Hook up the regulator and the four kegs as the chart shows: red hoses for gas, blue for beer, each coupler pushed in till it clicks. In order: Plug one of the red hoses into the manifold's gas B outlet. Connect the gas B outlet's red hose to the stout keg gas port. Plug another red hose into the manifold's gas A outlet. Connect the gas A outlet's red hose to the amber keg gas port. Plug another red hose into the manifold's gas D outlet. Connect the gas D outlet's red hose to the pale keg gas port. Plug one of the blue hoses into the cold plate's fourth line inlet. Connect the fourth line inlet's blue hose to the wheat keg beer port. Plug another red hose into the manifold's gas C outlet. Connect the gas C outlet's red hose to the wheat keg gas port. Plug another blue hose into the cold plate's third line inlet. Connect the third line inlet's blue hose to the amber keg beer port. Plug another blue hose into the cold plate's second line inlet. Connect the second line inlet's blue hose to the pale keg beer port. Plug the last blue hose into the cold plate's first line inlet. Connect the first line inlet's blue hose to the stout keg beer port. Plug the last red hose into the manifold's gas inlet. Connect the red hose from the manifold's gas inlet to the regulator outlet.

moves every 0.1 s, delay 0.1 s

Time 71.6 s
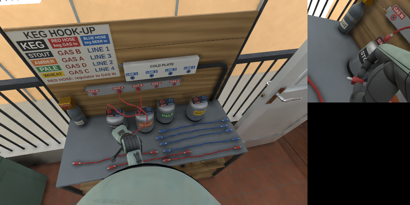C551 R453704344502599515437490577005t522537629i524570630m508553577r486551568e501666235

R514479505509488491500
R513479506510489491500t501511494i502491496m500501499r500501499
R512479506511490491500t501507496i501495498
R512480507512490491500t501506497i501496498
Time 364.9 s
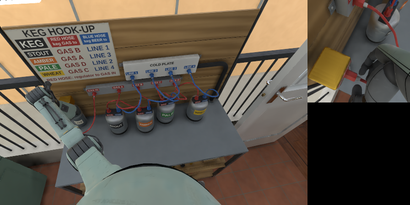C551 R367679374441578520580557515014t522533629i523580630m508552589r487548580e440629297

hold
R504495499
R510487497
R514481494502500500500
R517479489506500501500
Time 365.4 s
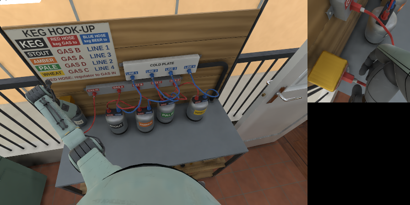C551 R370675373441578520580557515014t522533629i523580630m508552589r487548580e441631296

R517480484509500502500
R516483479512500502500
R515485476514500502500
R515484472515500503500
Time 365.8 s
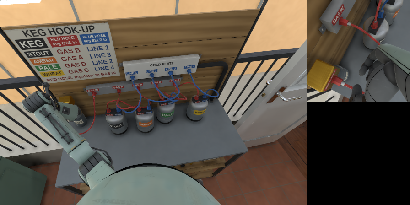C551 R377666366439572532579557524014t522533629i523580630m508552589r487548580e447642287

R515481468516500503500
R516480465516500502500
R515480465515500502500
R512484471511501502500
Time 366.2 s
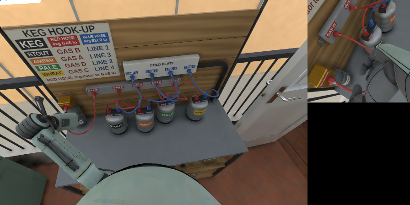C551 R384657352436561547577553537014t522533629i523580630m508552589r487548580e457654272

R509489480508501502500
R504494490505500501500
R501498497
hold
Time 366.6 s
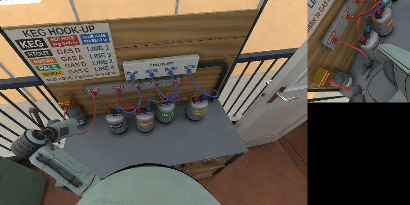C551 R388653345435554553576550542014t522533629i523580630m508552589r487548580e463658263

hold
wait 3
R500501501
hold
hold
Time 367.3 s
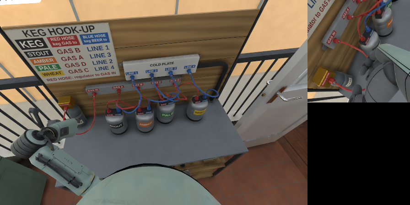C551 R388653345435554553576550542014t522533629i523580630m508552589r487548580e463658263

hold
hold
hold
hold
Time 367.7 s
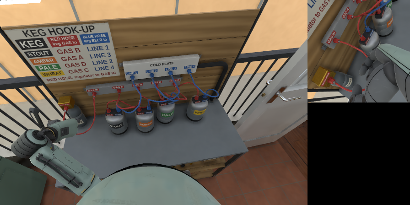C551 R388653345435554553576550542014t522533629i523580630m508552589r487548580e463658263

hold
hold
hold
hold
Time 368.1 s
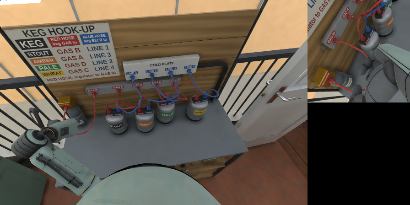C551 R388653345435554553576550542014t522533629i523580630m508552589r487548580e463658263

done
